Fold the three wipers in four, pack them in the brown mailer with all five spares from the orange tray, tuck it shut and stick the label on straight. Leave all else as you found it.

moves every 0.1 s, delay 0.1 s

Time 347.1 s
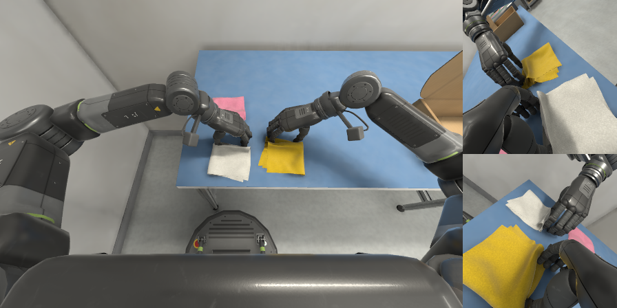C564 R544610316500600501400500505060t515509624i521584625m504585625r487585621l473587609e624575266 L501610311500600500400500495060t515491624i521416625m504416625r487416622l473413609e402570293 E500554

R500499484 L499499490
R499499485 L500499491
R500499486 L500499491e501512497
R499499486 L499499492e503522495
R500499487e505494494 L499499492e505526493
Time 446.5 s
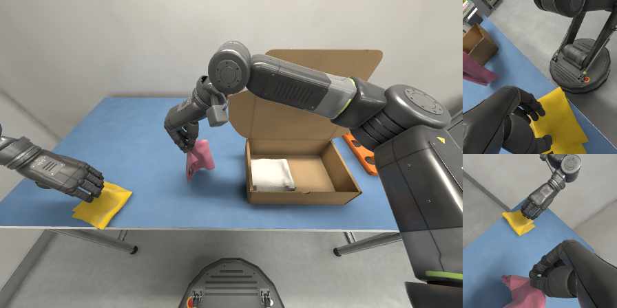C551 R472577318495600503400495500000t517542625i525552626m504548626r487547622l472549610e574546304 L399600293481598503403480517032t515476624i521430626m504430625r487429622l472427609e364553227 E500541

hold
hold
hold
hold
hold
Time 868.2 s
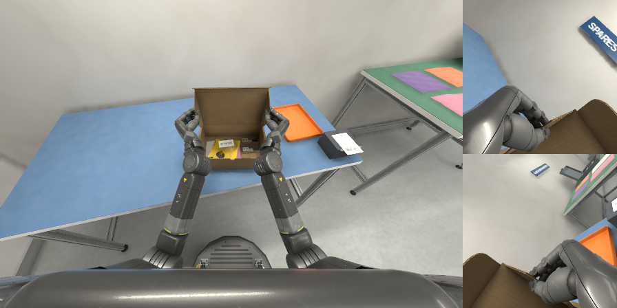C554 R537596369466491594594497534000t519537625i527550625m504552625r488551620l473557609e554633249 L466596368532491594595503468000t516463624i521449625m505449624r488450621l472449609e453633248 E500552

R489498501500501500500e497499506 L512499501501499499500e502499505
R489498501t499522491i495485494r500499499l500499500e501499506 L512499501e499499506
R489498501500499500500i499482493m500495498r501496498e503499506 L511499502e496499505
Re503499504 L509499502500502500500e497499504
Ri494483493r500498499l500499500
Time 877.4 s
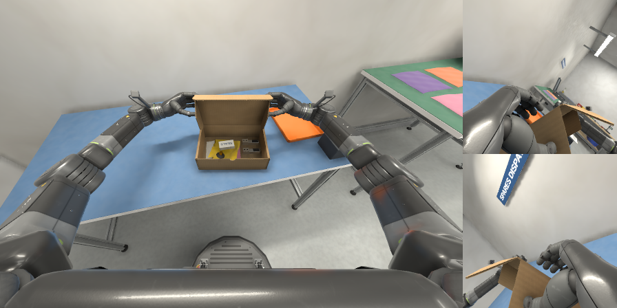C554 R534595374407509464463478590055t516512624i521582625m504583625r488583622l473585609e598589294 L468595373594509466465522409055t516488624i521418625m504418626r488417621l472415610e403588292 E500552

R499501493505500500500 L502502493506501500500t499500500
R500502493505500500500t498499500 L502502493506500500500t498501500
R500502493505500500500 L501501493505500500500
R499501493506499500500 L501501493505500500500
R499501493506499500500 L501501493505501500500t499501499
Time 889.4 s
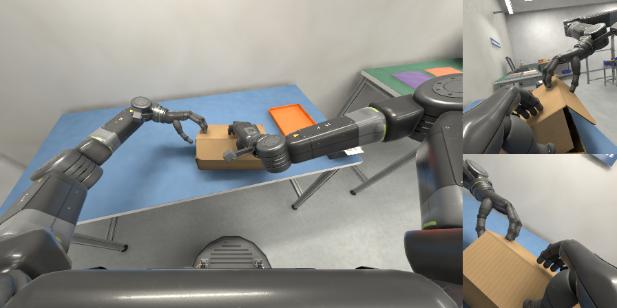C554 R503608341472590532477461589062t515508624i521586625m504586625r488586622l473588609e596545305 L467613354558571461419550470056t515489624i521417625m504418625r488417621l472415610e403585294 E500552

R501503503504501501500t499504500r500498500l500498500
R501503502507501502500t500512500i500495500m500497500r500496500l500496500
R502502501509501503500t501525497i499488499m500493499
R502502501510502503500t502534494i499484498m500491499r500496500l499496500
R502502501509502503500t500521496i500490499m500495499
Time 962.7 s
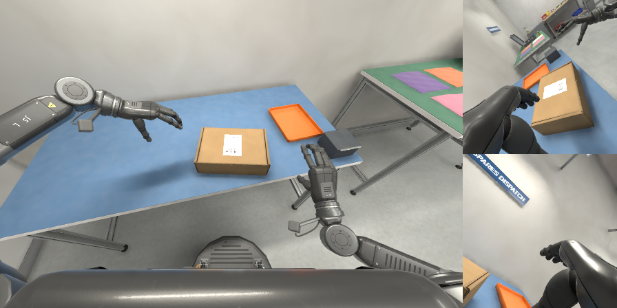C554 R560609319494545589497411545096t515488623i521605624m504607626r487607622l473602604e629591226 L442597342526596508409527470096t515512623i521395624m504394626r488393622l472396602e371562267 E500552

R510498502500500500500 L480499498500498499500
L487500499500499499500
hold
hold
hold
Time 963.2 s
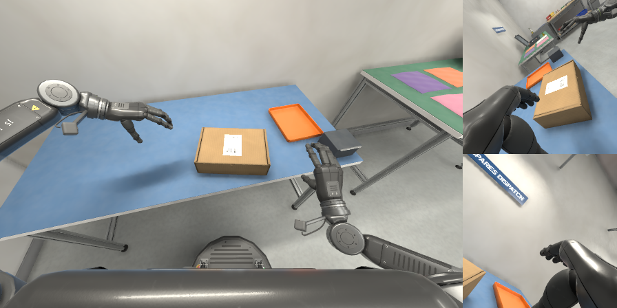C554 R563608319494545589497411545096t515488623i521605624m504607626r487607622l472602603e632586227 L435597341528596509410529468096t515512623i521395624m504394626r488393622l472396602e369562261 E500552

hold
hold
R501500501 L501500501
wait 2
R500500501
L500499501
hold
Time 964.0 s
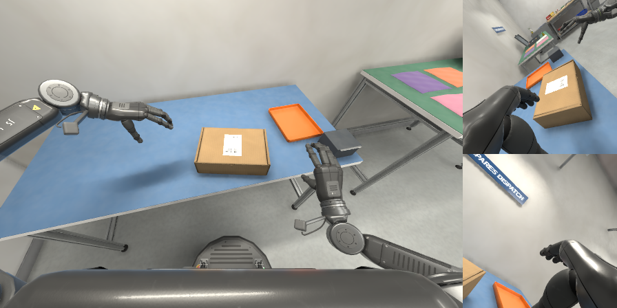C554 R563608320494545589497411545096t515488623i521605624m504607626r487607622l472603603e632586227 L435597341528596509410529468096t515512623i521395624m504394626r488393622l472396602e369562262 E500552

hold
hold
hold
hold
hold
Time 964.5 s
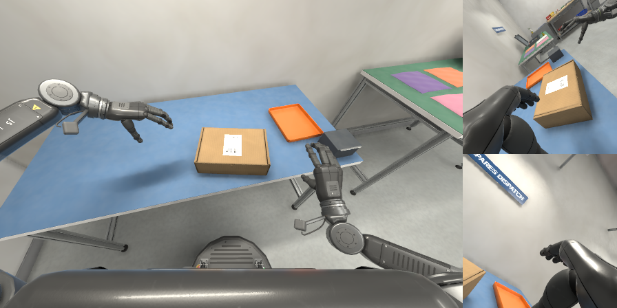C554 R563608320494545589497411545096t515488623i521605624m504607626r487607622l472603603e632586227 L435597341528596509410529468096t515512623i521395624m504394626r488393622l472396602e369562262 E500552

hold
hold
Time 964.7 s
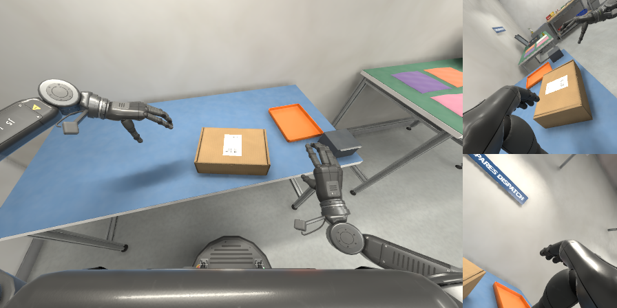C554 R563608320494545589497411545096t515488623i521605624m504607626r487607622l472603603e632586227 L435597341528596509410529468096t515512623i521395624m504394626r488393622l472396602e369562262 E500552

hold
hold
hold
hold
hold
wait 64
done
